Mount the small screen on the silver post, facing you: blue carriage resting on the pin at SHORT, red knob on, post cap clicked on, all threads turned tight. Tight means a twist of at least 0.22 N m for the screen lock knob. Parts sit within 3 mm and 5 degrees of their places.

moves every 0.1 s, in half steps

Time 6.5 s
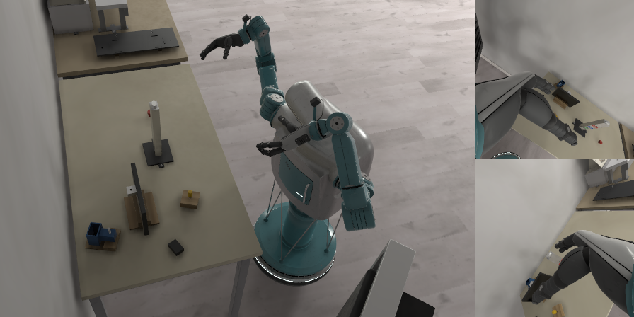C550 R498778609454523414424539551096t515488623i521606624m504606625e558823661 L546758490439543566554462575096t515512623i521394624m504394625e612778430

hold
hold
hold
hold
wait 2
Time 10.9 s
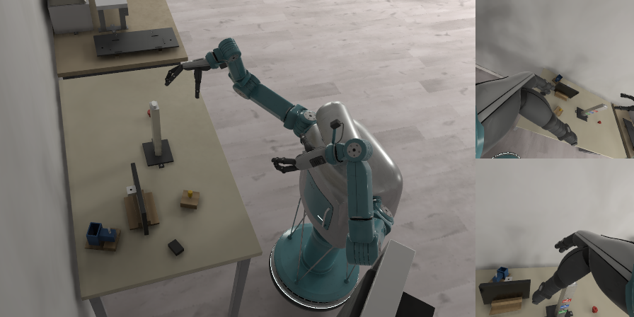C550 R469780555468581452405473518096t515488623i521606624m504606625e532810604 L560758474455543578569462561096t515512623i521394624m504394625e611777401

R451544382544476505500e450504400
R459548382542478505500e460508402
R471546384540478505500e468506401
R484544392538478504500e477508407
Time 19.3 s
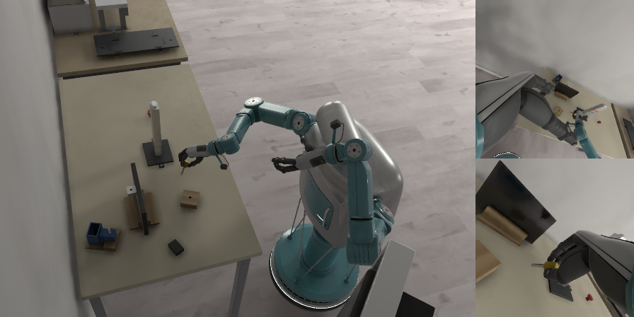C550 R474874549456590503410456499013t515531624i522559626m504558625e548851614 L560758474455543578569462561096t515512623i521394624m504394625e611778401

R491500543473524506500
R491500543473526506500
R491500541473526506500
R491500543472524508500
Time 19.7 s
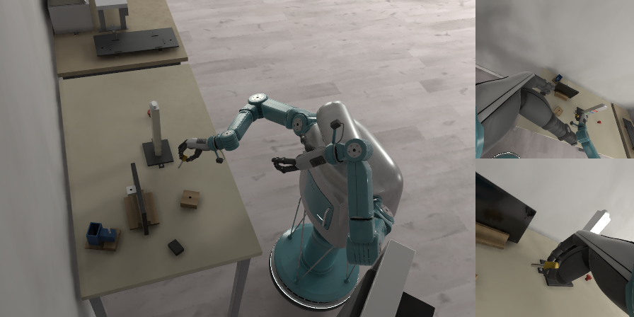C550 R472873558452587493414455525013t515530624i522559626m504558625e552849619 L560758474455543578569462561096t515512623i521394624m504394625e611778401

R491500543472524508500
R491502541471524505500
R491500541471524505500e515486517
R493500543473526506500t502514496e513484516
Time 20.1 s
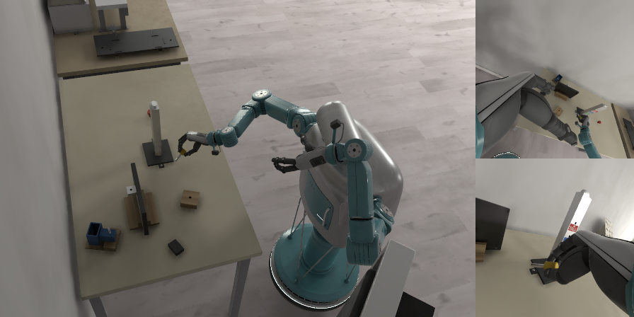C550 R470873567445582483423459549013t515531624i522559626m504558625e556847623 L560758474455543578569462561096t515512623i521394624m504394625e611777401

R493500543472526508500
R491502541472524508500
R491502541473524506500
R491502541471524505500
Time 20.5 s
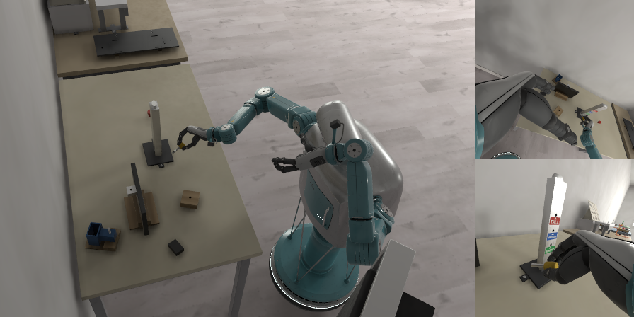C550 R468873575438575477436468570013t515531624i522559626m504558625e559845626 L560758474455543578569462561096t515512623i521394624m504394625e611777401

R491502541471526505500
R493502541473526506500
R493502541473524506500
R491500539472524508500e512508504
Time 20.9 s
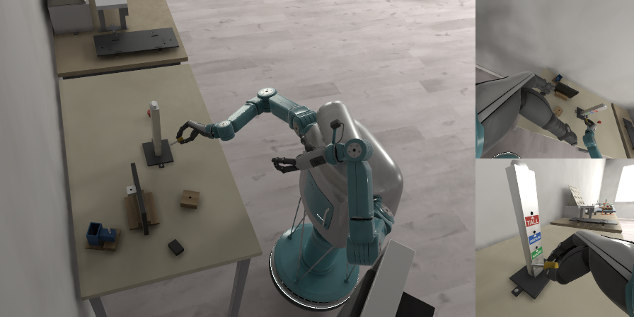C550 R466873584430567474452483586013t515531624i522559626m504558625e562847627 L560758474455543578569462561096t515512623i521394624m504394625e611777401

R492500537472524508500
R492502537475522506500
R489502529479518505500
R483500517483514503500
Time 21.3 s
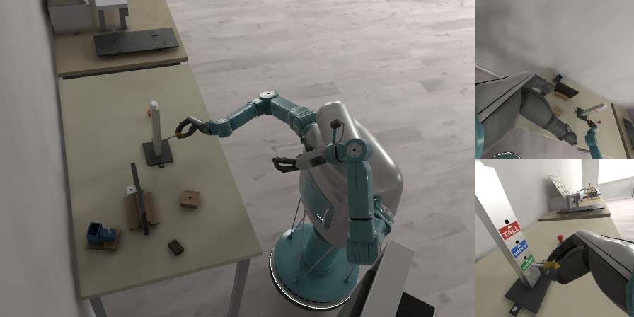C550 R463874591424559474466497594013t515531624i522559626m504558625e565850626 L560758474455543578569462561096t515512623i521394624m504394625e611778401

R475500506491510503500
R470500497496504499500
R479498494
R492500497500500500500
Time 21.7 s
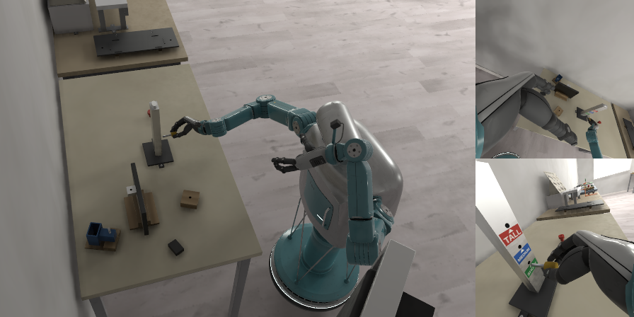C550 R458873591423558474469501595013t515531624i522559626m504558625e561853623 L560758474455543578569462561096t515512623i521394624m504394625e611778401

hold
hold
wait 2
Rt503514496
hold
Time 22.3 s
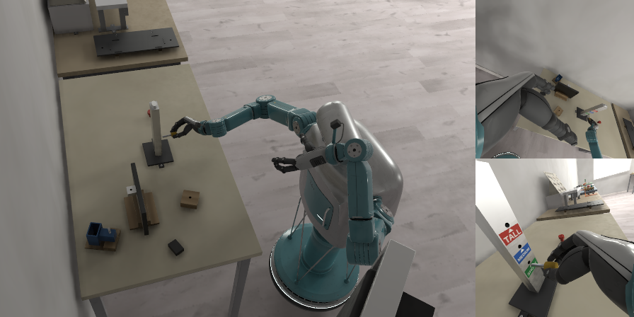C550 R458874591423558474469500595013t516531624i522559626m504558625e561854623 L560758474455543578569462561096t515512623i521394624m504394625e611778401

hold
R500500500499502504500
R498500502497504506500
R496502501497504506500
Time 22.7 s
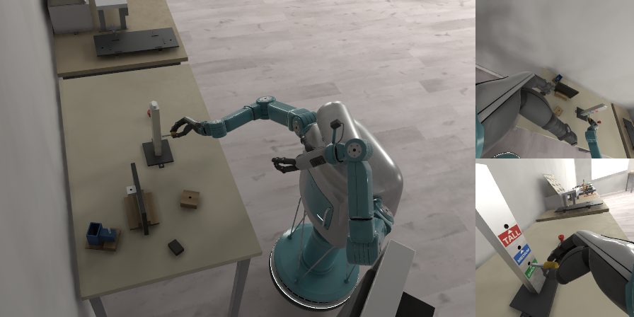C550 R458873591421556475470500596013t516530624i522559626m504558625e561855622 L560758474455543578569462561096t515512623i521394624m504394625e611778401

R494502501499504506500
R490502498
R485500495
R477500492e482502487
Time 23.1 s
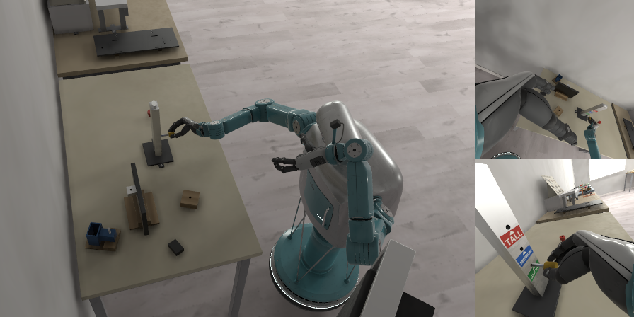C550 R455874591419554476472500596013t516530624i522559626m504558625e560857620 L560758474455543578569462561096t515512623i521394624m504394625e611778401

R471500491
R469500491
R473500491
R483500493
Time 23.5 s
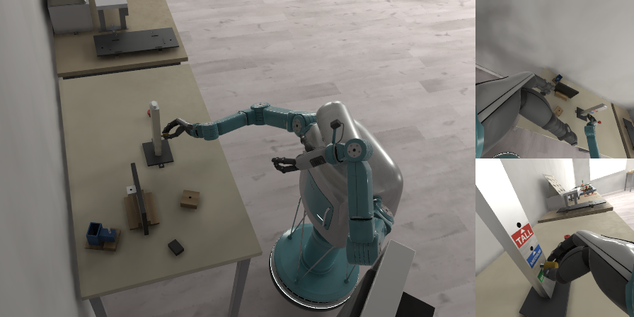C550 R449874589419554476472500596013t516530624i522559626m504558625e555858616 L560758474455543578569462561096t515512623i521394624m504394625e611778401

hold
hold
hold
hold
Rt502510498i499492498m500497499
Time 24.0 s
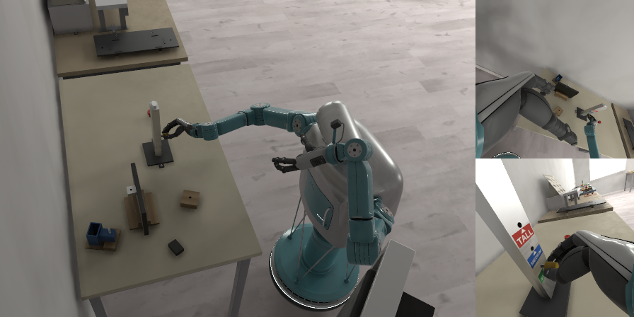C550 R449874589419554476472500596013t515531624i522559626m504558625e555859615 L560758474455543578569462561096t515512623i521394624m504394625e611778401

Rt501503499i500497499m500499499
Rt500499500i500501500m500501500
Rt500499500i500502500
Rt500499500i500502500m500502500
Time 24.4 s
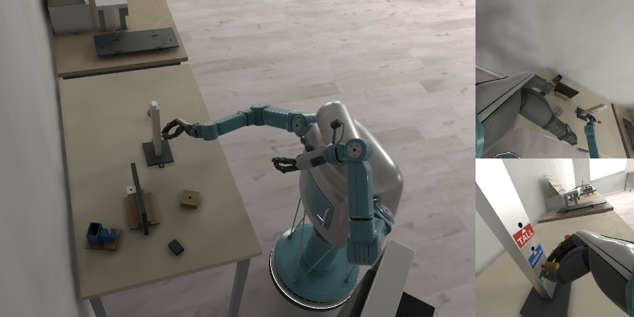C550 R449874588419554476472500596016t515529624i522560626m504559625e555859615 L560758474455543578569462561096t515512623i521394624m504394625e611778401

R500500500t500498500i500503500m500503500
Rt500495500i500507500m500508500
Rt500492500i500510500m500510500
Rt500495500
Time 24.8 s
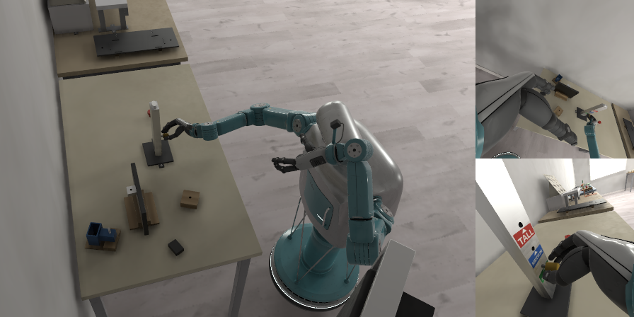C550 R449874588419554476472500596028t515524624i522567626m504567625e555859615 L560758474455543578569462561096t515512623i521394624m504394625e611778401

Rt500499500
hold
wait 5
R502498500
R515486505
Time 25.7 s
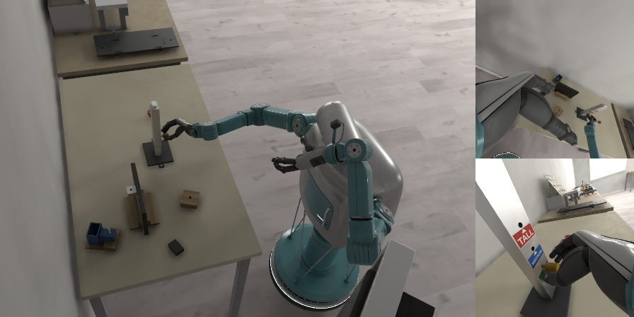C550 R449873588419554476472500596033t515523624i522571626m504571625e555859615 L560758474455543578569462561096t515512623i521394624m504394625e611778401

R533470512t500498500i499501500m500502500
R548454518t500493500i499507500m500507500
R557440522t500490500i500509500m500510500e532444552
R561428522
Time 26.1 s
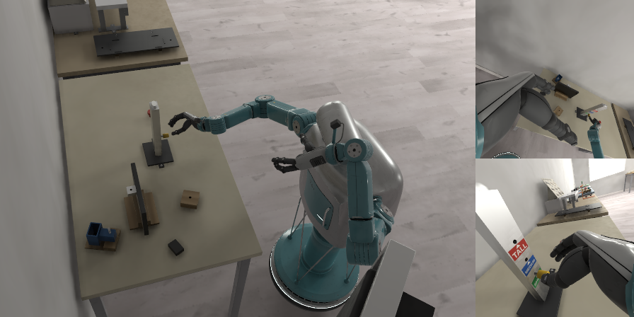C550 R459864592419554476472500596044t515517625i521577626m504577625e560851624 L560758474455543578569462561096t515512623i521394624m504394625e611778401

R561420522
R555422523
R549430522
R537448518
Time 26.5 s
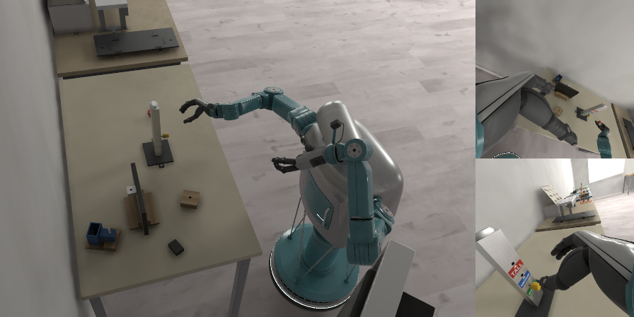C550 R471848597419554476471500596052t515513624i521580626m504581625e568847629 L560758474455543578569462561096t515512623i521394624m504394625e611778401

R524466512
R511484508
hold
R500500500
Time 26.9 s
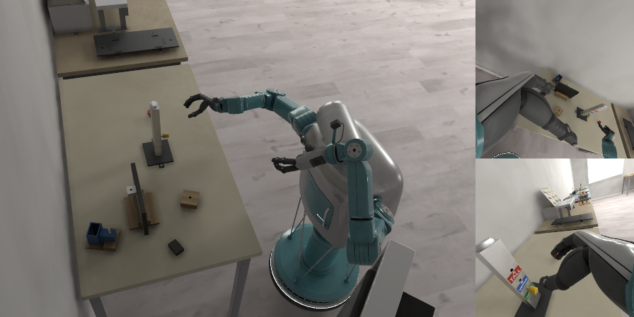C550 R474843598419554476472500596053t515513624i521580626m504581625e570848629 L560758474455543578569462561096t515512623i521394624m504394625e611777401

hold
B501500501
B505503507
B514511518
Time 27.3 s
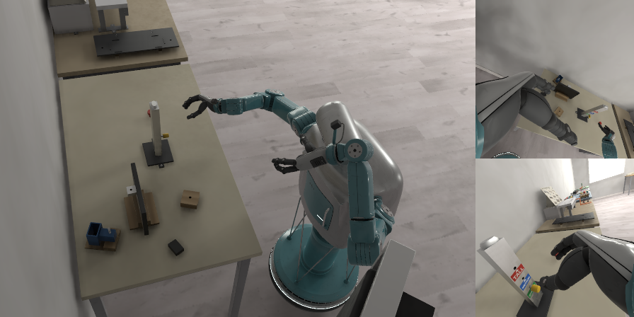C550 R472843595420554475470500595053t515513624i521580626m504581625e568848628 L560757472453543577568462563096t515512623i521394624m504394625e612777400

B524519532
R497500493500500500500 B533526543
B540532552
B544536559
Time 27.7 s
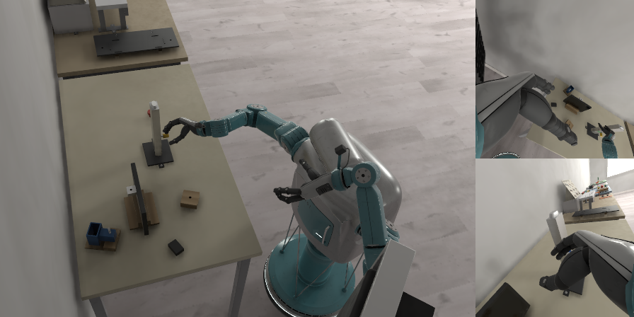C550 R454843551424554463457501590053t515513624i521580626m504581625e547848601 L559758442443543570558462572096t515512623i521394624m504394625e620777381

B546539563
R503498499 B547539563
B546538561
B542535557
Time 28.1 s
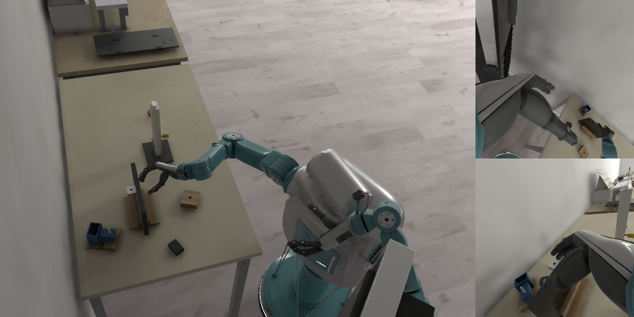C550 R441843488433554450440500580053t515513624i521580626m504581625e523848556 L565758401430543558543461581096t515512623i521394624m504394625e636777354

B536530550
B529524540
B521517528
B512509515
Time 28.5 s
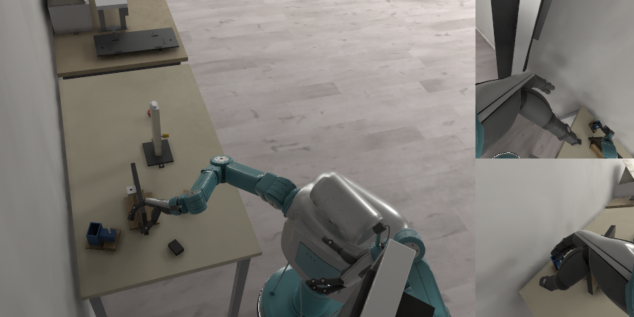C550 R440843451439554443432500573053t515513624i521580626m504581625e512848524 L572758378424543550534461586096t515512623i521394624m504394625e651777338

hold
R499500504
hold
hold
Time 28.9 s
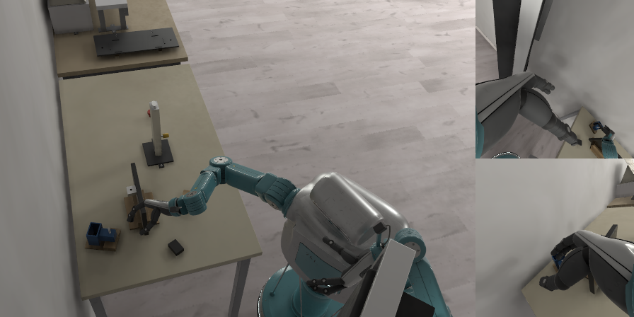C550 R440843452439554442431500573053t515513624i521580626m504581625e511848522 L572758379424543549534462586096t515512623i521394624m504394625e651777337

hold
hold
hold
hold
R492508504501508498500
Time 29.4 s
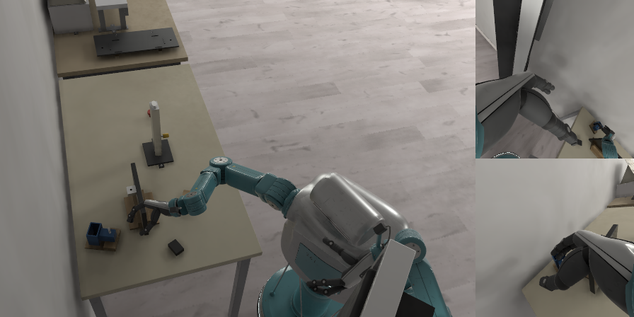C550 R440843451438554443432500573053t515513624i521580626m504581625e511848522 L572758379424543549534462586096t515512623i521394624m504394625e651777337

R483516510501516496500
R473522513502524494500
R468528516502530494500
R464530518503534492500
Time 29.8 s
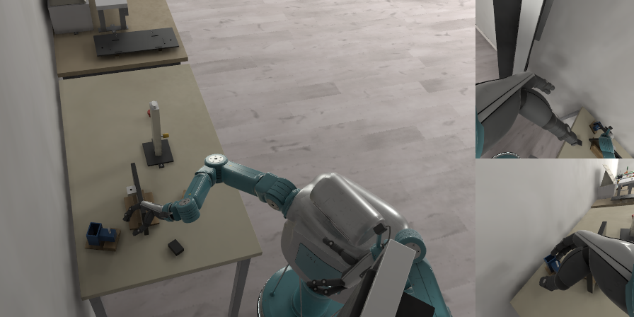C550 R433849455431557456447502585053t515513624i521580626m504581625e507843519 L572758379424543549534462586096t515512623i521394624m504394625e651777337

R462532522503536492500
R461530526503538492500e471492459
R461532523503536492500e479536445
R463534517503534492500
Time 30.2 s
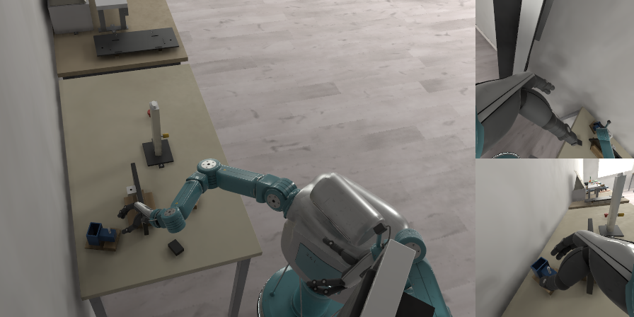C550 R424856461425562477472502596053t515513624i521580626m504581625e500841511 L572758379424543549534462586096t515512623i521394624m504394625e651777337

R461534519503536492500
R461534519503536492500
R461534516503534492500
R464536516504530495500
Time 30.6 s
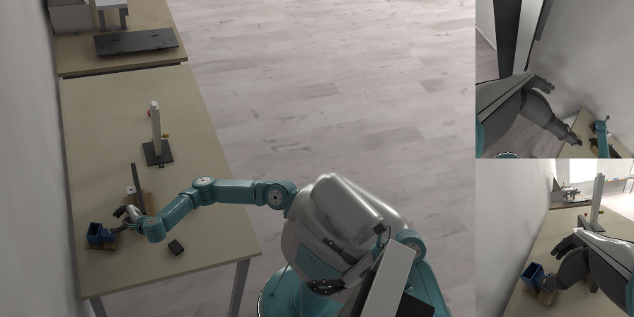C550 R416863466426567498498501600053t515513624i521580626m504581625e497849496 L572758379424543549534462586096t515512623i521394624m504394625e651777337

R466538512504522495500
R474538508502512497500
R482534504500506500500
R492522501
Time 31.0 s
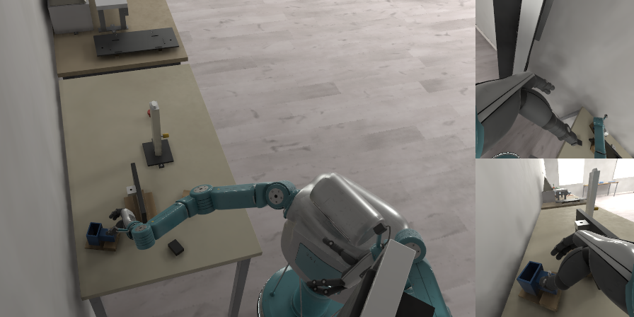C550 R411871467427568505507500600053t515513624i521580626m504581625e496851488 L572758379424543549534462586096t515512623i521394624m504394625e651777337

R497508500
hold
hold
hold
R492520501
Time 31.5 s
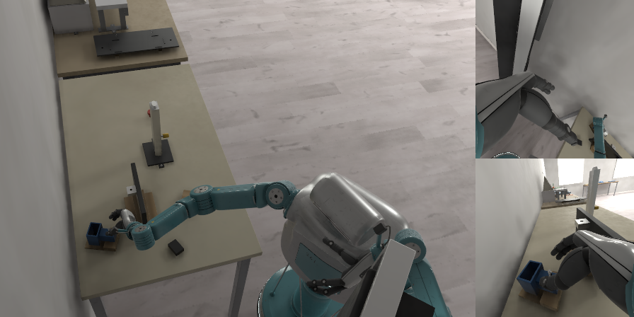C550 R411872467427568505507500600053t515513624i521580626m504581625e496852488 L572758379424543549534462586096t515512623i521394624m504394625e651777337

R482544504
R475564504
R470570503500498500500t500504500i500497500m500497500
R474558501t500506500i500494500m500495500
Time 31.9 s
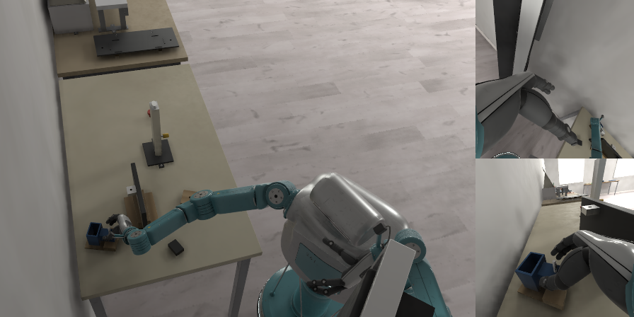C550 R406884468427568505507500600052t515513624i521580626m504581625e497855483 L572758379424543549534462586096t515512623i521394624m504394625e651777337

R482540501t500506500m500495500
R492520501t500505500i500493500m500495500
Rt500504500i500493500m500495500
Rt500504500i500493500m500495500
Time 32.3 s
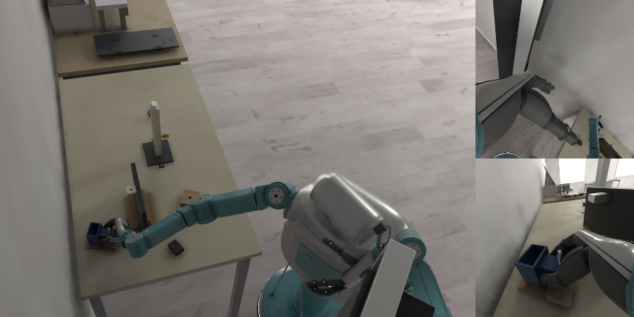C550 R403889469427568505506500600037t515520625i521571626m504574625e497856480 L572758379424543549534462586096t515512623i521394624m504394625e651777337

Rt500504500i500493500m500495500
R498500499t500500499i500498499m500495500
Rm500495500
Rt500502500i500496499m500500499
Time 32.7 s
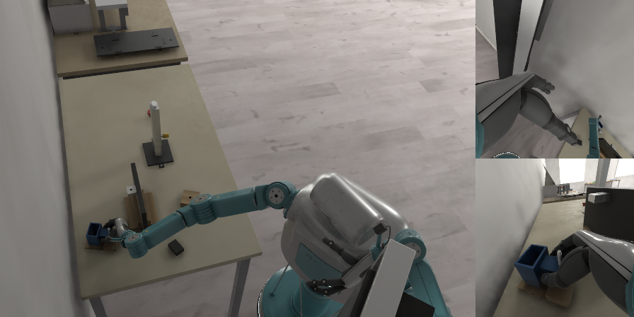C550 R403889469427568505506500600034t515520624i522569626m504569626e497856480 L572758379424543549534462586096t515512623i521394624m504394625e651777337

Rt501515498i499488498m500497499
Rt502528493i499481495m500494498
R500496500t504536487i499476491m500489496
R500478500t504535488e494488508
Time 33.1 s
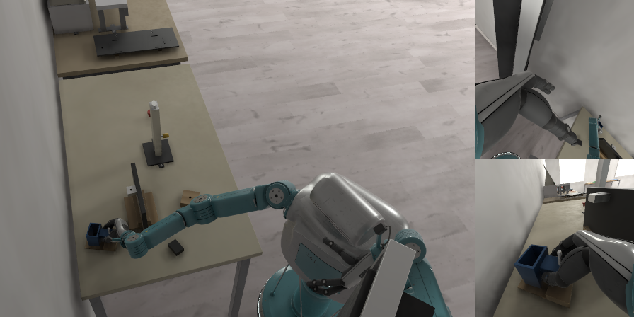C550 R403889468427568505506500600030t514522624i522567626m504568625e497856480 L572758379424543549534462586096t515512623i521394624m504394625e651777337

R502454497i498475491m500489496e494482515
R508432486500494500500e492480521
R513422469500484500500
R519414454500478500500
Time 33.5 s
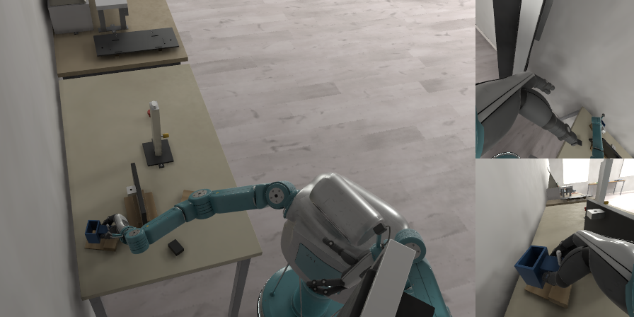C550 R405876465427568501501500600030t514522624i521567626m504568625e495852484 L572758379424543549534462586096t515512623i521394624m504394625e651778337

R523414445500474500500
R524414441500470500500
R523414438499470502500
R523412438499472502500
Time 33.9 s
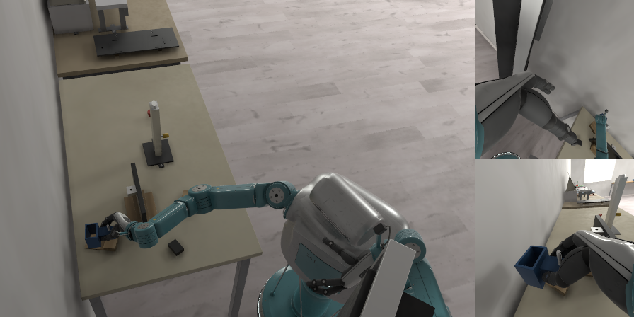C550 R410858452428568485480500598030t514522624i521567626m504568625e494848486 L572758379424543549534462586096t515512623i521394624m504394625e651778337

R523414438500472500500e490470490
R522414439500470500500
R524414441500470500500
R525414439500470500500
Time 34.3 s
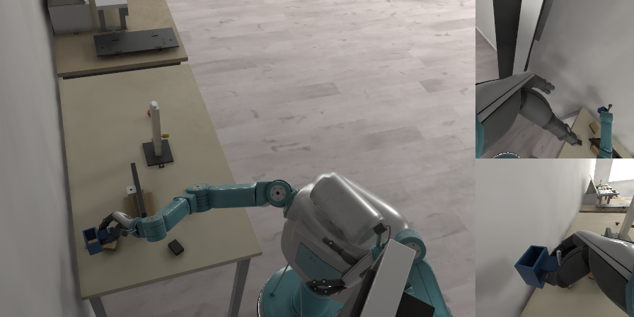C550 R415839438433569470459500591030t514522624i521567626m504568625e492842482 L572758379424543549534462586096t515512623i521394624m504394625e651777337

R523414438500472500500
R522412439499472502500
R522414439499470502500
R522414439500470500500e491456461
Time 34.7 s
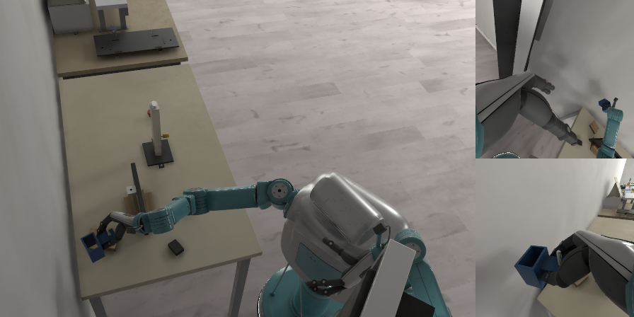C550 R420821424441568457440500580030t514522624i521567626m504568625e490835474 L572758379424543549534462586096t515512623i521394624m504394625e651777337

R522416439500472500500e494452458
R521420444499474502500e498454459
R518428451499476502500
R514446463500482500500t506535487
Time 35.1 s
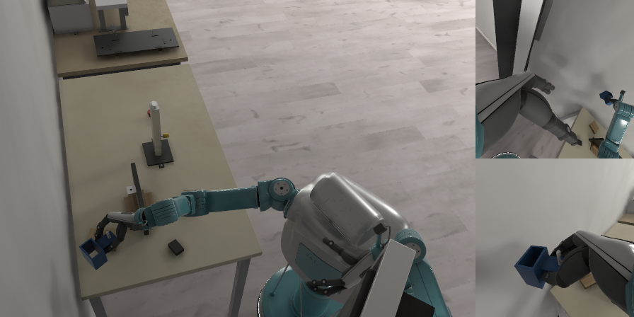C550 R425804411451568446426500567030t514522624i521567626m504568625e489825465 L572758379424543549534462586096t515512623i521394624m504394625e651777337

R509466474500488500500
R503482485
R502492497499498502500
R502498501
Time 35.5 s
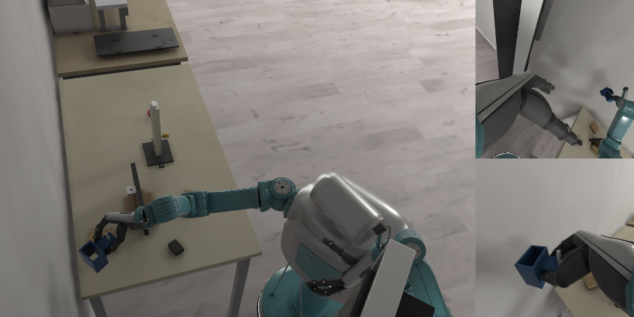C550 R426799407454569444422500563029t514523624i521567626m504568625e489822462 L572758379424543549534462586096t515512623i521394624m504394625e651777337

hold
hold
hold
B498498497
B492494487
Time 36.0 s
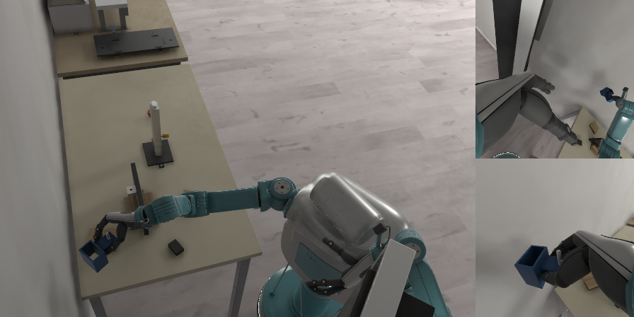C550 R426799408454568444422499563029t514523624i521567626m504568625e489822463 L572758379424543550534461586096t515512623i521394624m504394625e651777337

B484487474
R499498509498500499500 B476481461
B469476450
R501498503 B463472441
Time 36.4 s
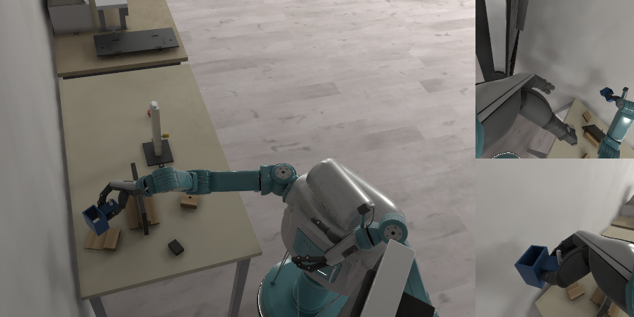C550 R422800444448569449430500572029t514523624i521567626m504568625e491822491 L564758398431543558544461581096t515512623i521394624m504394625e637777348

B459468434
B456467429
B455467428
B456467429
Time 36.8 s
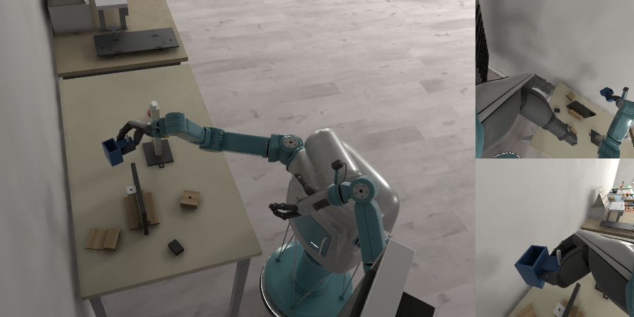C550 R425800514438568461447500585029t514523624i521567626m504568625e503822544 L554758438445543571560461570096t515512623i521394624m504394625e615777373

B459469433
B463472439
B468476448
B475480459
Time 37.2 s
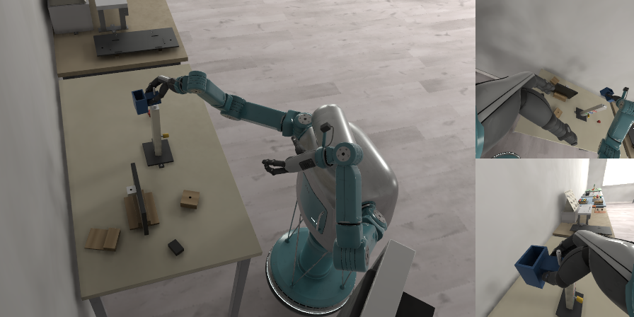C550 R441800573432568473464500593029t514523624i521567626m504568625e523822588 L553758474459543580572462557096t515512623i521394624m504394625e600777398

B482486471
B491493484
hold
hold
